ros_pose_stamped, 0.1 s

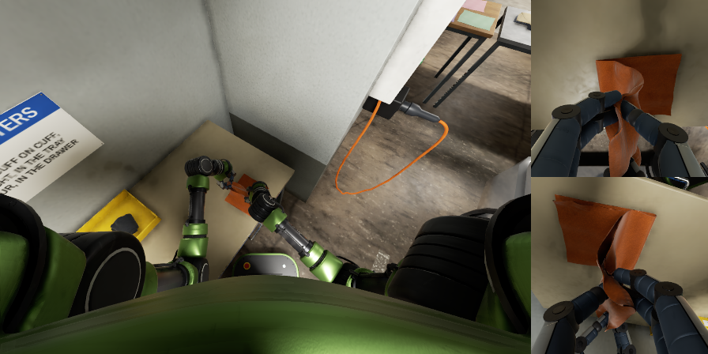R 410 76 972, 23 37 -90, -95 28 -13, 0, tips 0 -10 144, 12 2 146, -12 1 147. L 470 171 974, -5 -9 -99, 75 -66 2, 0, tips 0 4 145, 12 -6 147, -12 -6 145. Base. Head 0 63. Camera 89 5 1784, 46 0 -89, 0 -100 0
right_pose: {position: {x: 0.4103, y: 0.0757, z: 0.9719}, orientation: {x: -0.595, y: 0.773, z: 0.076, w: 0.209}}
right_gripper: {position: 0.0000}
right_thumb: {thumb_x: 0.0000, thumb_y: -0.0095, thumb_z: 0.1444}
right_index: {index_x: 0.0115, index_y: 0.0021, index_z: 0.1460}
right_middle: {middle_x: -0.0115, middle_y: 0.0015, middle_z: 0.1472}
left_pose: {position: {x: 0.4700, y: 0.1713, z: 0.9739}, orientation: {x: 0.909, y: 0.414, z: -0.041, w: 0.030}}
left_gripper: {position: 0.0000}
left_thumb: {thumb_x: 0.0000, thumb_y: 0.0045, thumb_z: 0.1450}
left_index: {index_x: 0.0115, index_y: -0.0063, index_z: 0.1468}
left_middle: {middle_x: -0.0115, middle_y: -0.0060, middle_z: 0.1455}
base: {forward: 0.0000, left: 0.0000, turn_left: 0.000}
head: {pan: 0.001, tilt: 1.100}

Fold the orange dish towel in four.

right_pose: {position: {x: 0.4149, y: 0.0726, z: 0.9704}, orientation: {x: -0.593, y: 0.774, z: 0.078, w: 0.209}}
right_thumb: {thumb_x: 0.0000, thumb_y: 0.0119, thumb_z: 0.1329}
right_index: {index_x: 0.0115, index_y: -0.0140, index_z: 0.1372}
right_middle: {middle_x: -0.0115, middle_y: -0.0181, middle_z: 0.1365}
left_pose: {position: {x: 0.4746, y: 0.1694, z: 0.9717}, orientation: {x: 0.909, y: 0.414, z: -0.041, w: 0.027}}
left_thumb: {thumb_x: 0.0000, thumb_y: -0.0186, thumb_z: 0.1309}
left_index: {index_x: 0.0115, index_y: 0.0131, index_z: 0.1367}
left_middle: {middle_x: -0.0115, middle_y: 0.0098, middle_z: 0.1372}
base: {forward: 0.0007, left: -0.0004, turn_left: 0.000}
